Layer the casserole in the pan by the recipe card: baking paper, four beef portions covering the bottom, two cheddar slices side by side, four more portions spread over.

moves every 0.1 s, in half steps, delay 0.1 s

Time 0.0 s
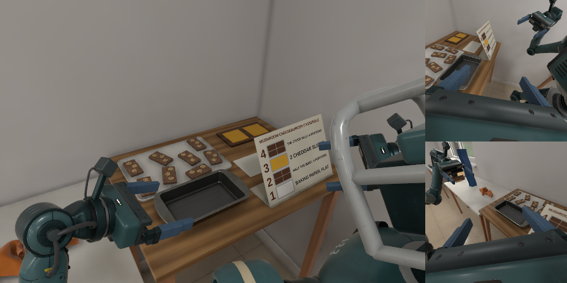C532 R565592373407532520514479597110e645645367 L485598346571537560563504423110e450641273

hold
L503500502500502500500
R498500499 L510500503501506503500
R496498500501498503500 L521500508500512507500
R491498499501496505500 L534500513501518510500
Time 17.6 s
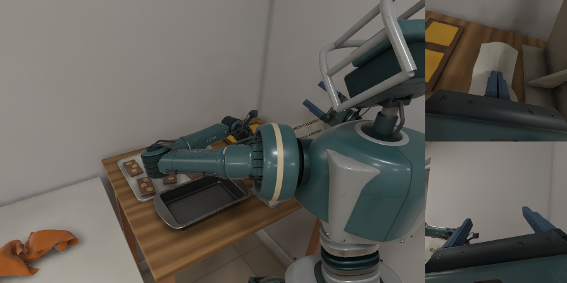C532 R589588473423454545561472574110e645671402 L555649482565565541553501415002e466618408

L430480441
L422494434
L418498433500500500500
L415500434499498502500
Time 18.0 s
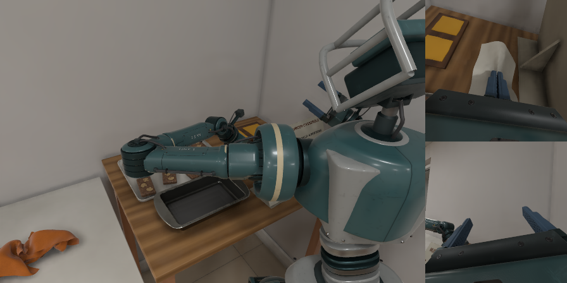C532 R589588473423454545561472574110e645671402 L540644469565565540553500415002e458604392

L418502433
L418502431e516420408
L418502431499500502500e522444408
L422502428
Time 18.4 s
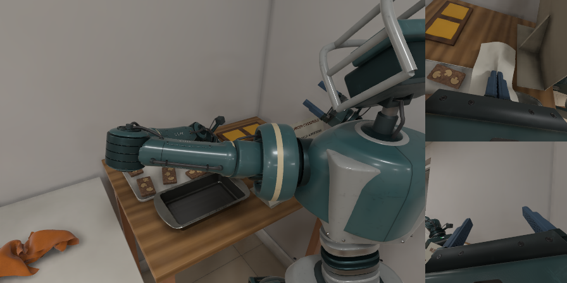C532 R589588473423454545561472574110e645670401 L523645454564565541553500416002e459583371

L427504423497500501500
L433504419
L439504415
L450504414
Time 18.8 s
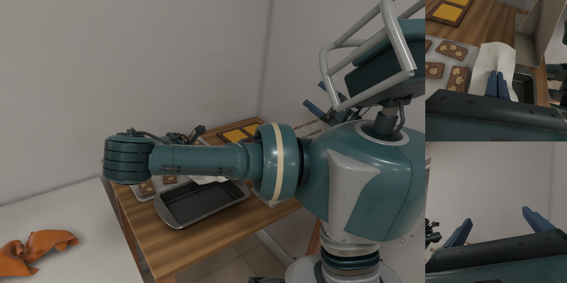C532 R589588473423454545561472574110e645670401 L508645438564565541554500416002e466575351

L459504418
L473504433
L485504452
L493502476
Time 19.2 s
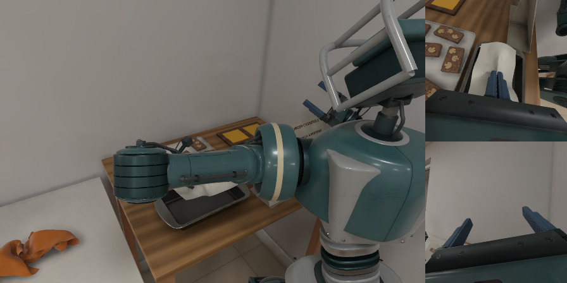C532 R589588473423454545561472574110e645670401 L500646422564565541554500416002e475572337

L496502492
hold
hold
L501522498500500500490
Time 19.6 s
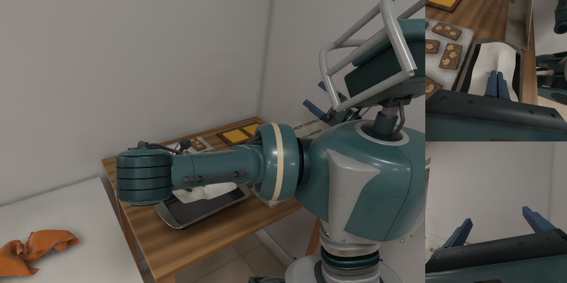C532 R589588473423454545561472574110e645670401 L499646420564566540553500416002e476571335

L501546498499500502500
L499558497
L499556497497500503500
L499550496
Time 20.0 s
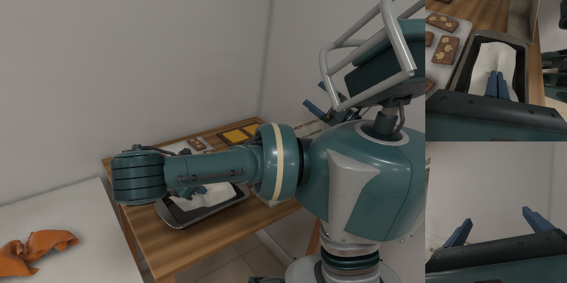C532 R589588473423454545561472574110e645670401 L499655420564566540554500416002e473574337

L499542497
L499532497
L499524497
L500514500
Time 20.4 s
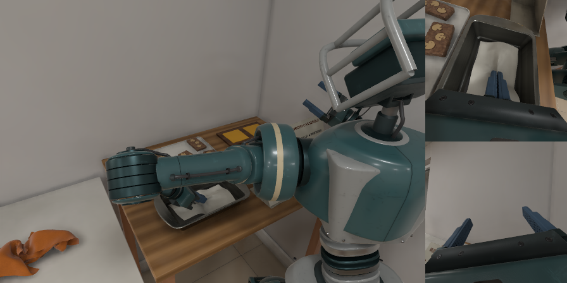C532 R589588473423454545561472574110e645670401 L499664420563567540554500416002e470577341

L500504500499500502519
hold
hold
hold
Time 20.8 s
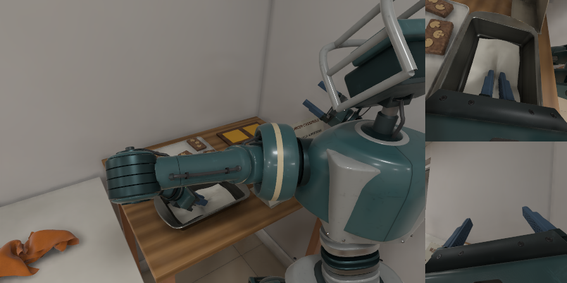C532 R589588473423454545561472574110e645670401 L499665420562567540554500416017e469578342

hold
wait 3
L499472502
L499442504501498498500
L498426506
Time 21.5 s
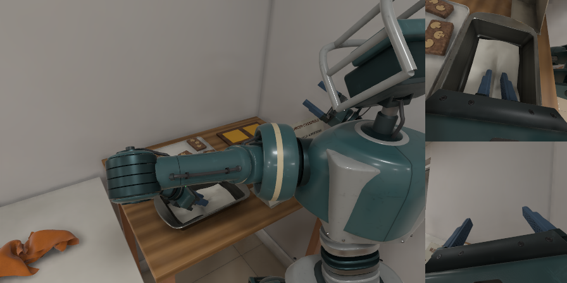C532 R589588473423455545561472574110e645670401 L499662420563567540554500416021e470577341

L494426511500494500540
L484446526500482500540
L475470540501472498540
L466490547501466498535
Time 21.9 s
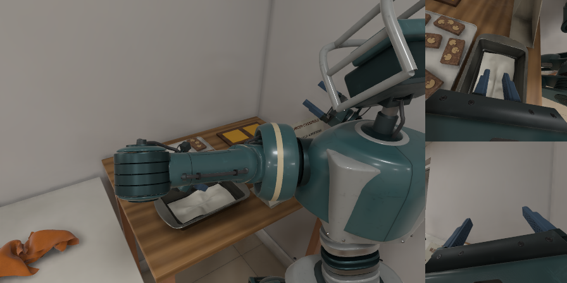C532 R589588473423454545561472574110e645670401 L498648422560568543559500419033e476570336

L464500549502464501500
L464502549501462503500
L466502547499462502500
L464502549500462500500
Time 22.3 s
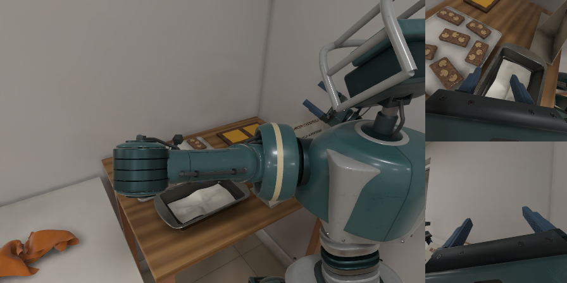C532 R589588473423454545561472574110e645670401 L490647433547567558578500437068e474570339

L462502548502462501500
L462502546501464503500
L464502547501464503500
L464502547502462501500
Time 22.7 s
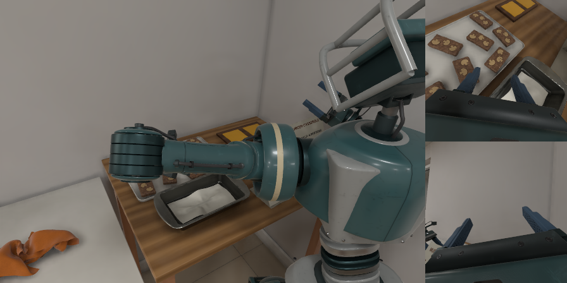C532 R589588473423454545561472574110e645670401 L483648443529567568592500461068e472567345

L463502544500462500500
L463502544499464502500
L466504543499464502500
L468504542501462503500
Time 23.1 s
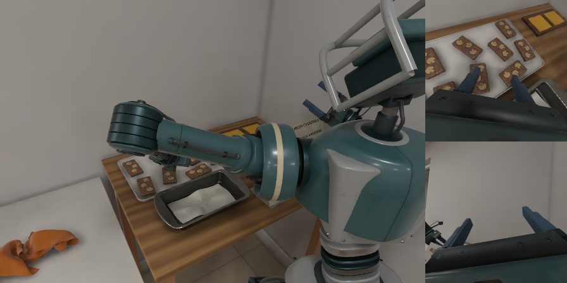C532 R589588473423454545561472574110e645670401 L475648453510568573599499488068e469561357

L466504541501462503500
L467506539502464501500
L469508540502464501500
L469508540500464500500e506488579
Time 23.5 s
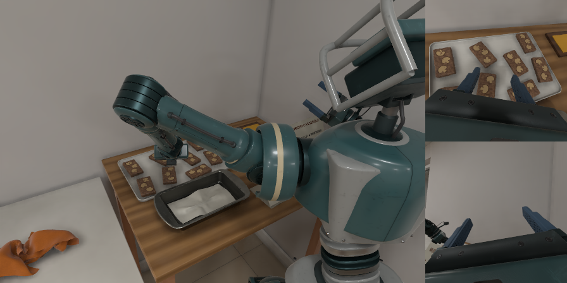C532 R589588473423454545561472574110e645670401 L468650462489568573599500515068e468556373

L470508538499464502500e508492579
L471506539499462502500
L470506536499464502500
L473508533500466500500
